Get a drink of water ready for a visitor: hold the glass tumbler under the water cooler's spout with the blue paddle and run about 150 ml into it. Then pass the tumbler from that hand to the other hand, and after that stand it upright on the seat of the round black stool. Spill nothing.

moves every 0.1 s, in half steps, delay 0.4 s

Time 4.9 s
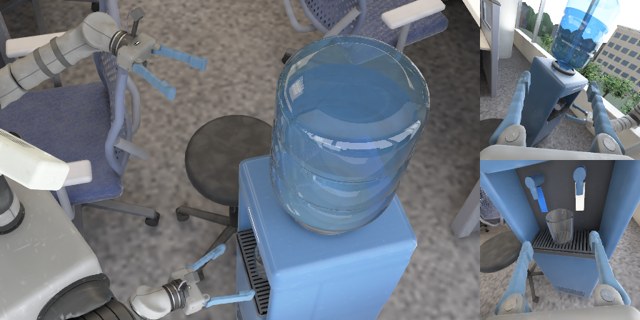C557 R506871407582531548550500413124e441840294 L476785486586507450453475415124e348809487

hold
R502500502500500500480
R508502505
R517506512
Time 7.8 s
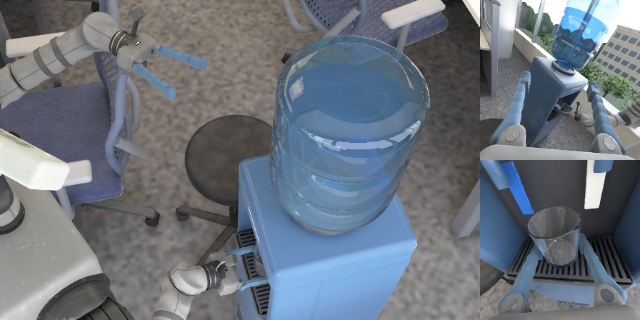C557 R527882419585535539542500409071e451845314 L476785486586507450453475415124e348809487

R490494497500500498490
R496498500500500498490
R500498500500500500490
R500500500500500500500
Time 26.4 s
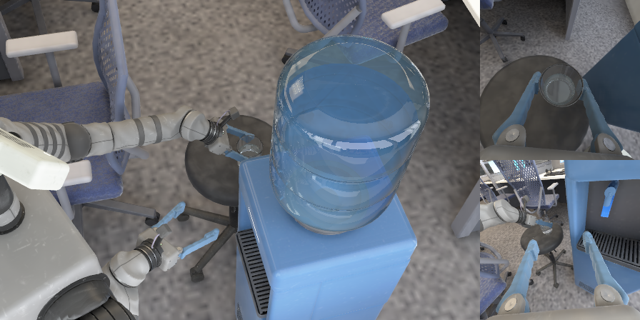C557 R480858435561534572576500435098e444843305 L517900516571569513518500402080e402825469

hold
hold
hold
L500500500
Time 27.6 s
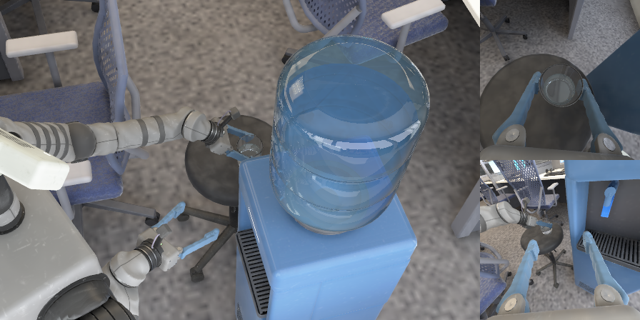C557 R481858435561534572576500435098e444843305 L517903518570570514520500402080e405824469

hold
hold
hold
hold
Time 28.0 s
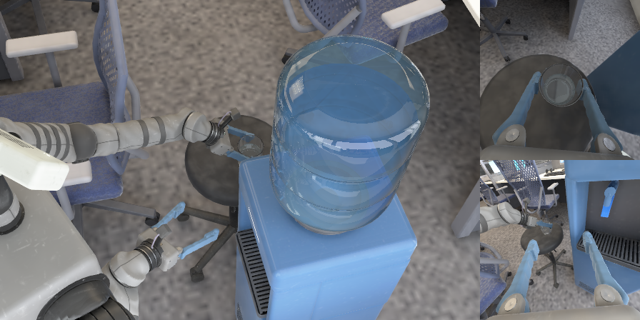C557 R480857435561534572576500435098e444843305 L517903518571569515520501402080e406824469

hold
L498498500500500500529
hold
hold
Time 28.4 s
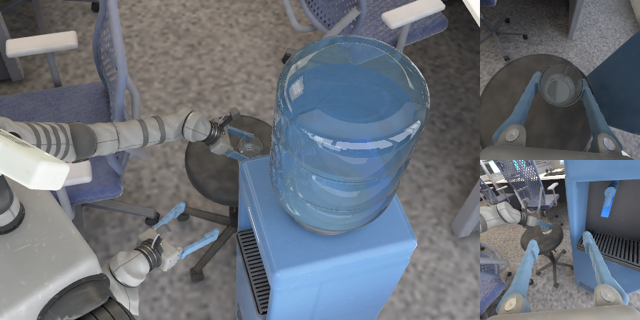C557 R481858435561534572576500435098e444843305 L517903518570570514520500402080e406824469

hold
hold
hold
L500494498
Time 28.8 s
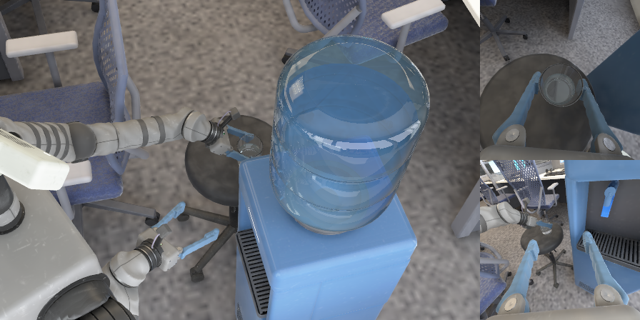C557 R480858435561534572576500435098e444843305 L517903518570570515520500402085e405824469

L500482498
L500458496
L501430494500504500500
L501408486500506500500
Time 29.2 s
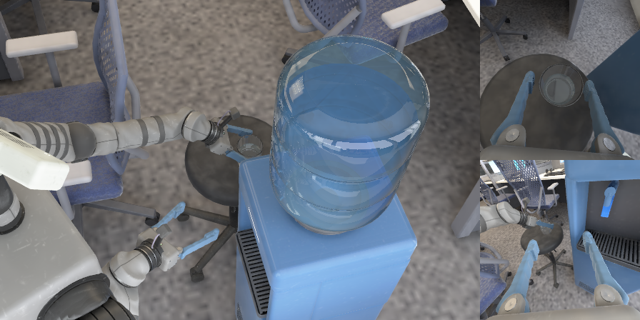C557 R480858435561534572576500435098e444843305 L517903518570570515520500402109e405824469

L504396476500510500500
L505404468500512500500
L505424468498514500500
L505452474
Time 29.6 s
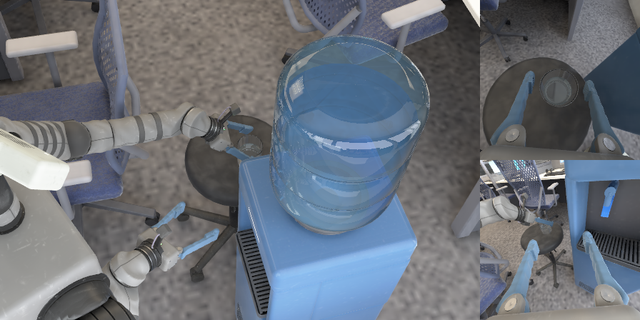C557 R480858435561534572576500435098e444843305 L517896517570570514519500402109e402824471

L503474486
hold
L500496498500502500500
hold
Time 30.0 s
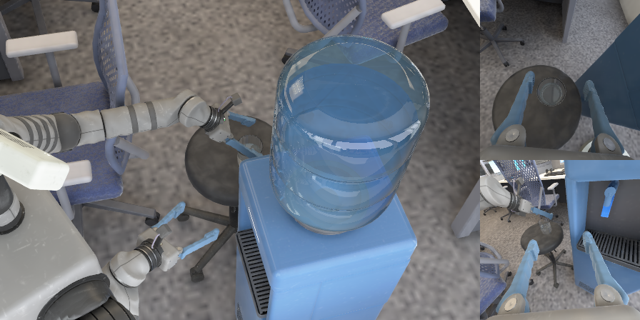C557 R480858435561534572576500435098e444843305 L518882513571570510514501401109e395823475

hold
hold
hold
hold
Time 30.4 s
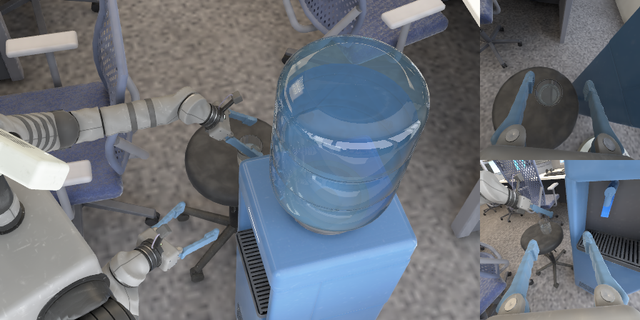C557 R480858435561534572576500435098e444843305 L518880512571570508512500401109e394822477

hold
hold
hold
hold
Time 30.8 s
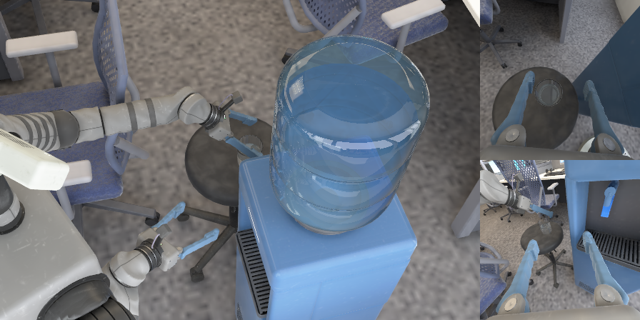C557 R480858435561534572576500435098e444843305 L518879511571570508511500401109e394822477

hold
hold
hold
hold
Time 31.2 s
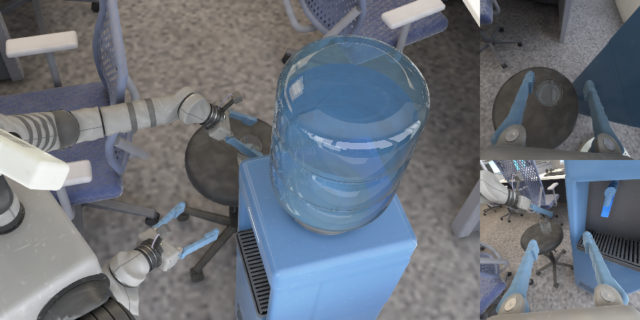C557 R480858435561534572576500435098e444843305 L518879511571570508511500401109e394822477

hold
hold
hold
hold
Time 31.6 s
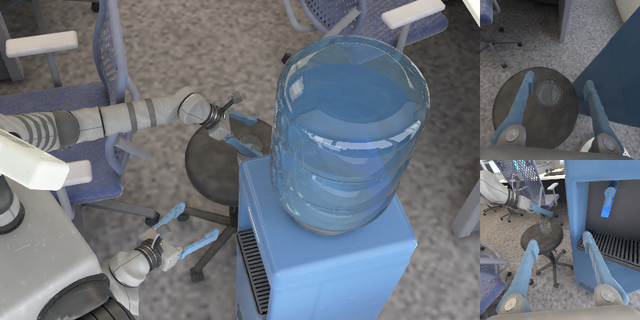C557 R480858435561534572576500435098e444843305 L518879511571570508511500401109e394822477

hold
hold
hold
hold
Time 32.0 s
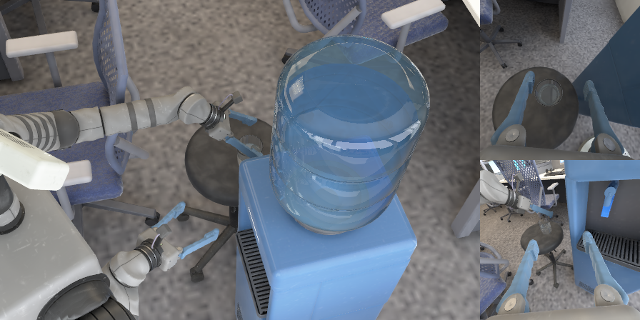C557 R480858435561534572576500435098e444843305 L518879511571570508511500401109e394822477

done
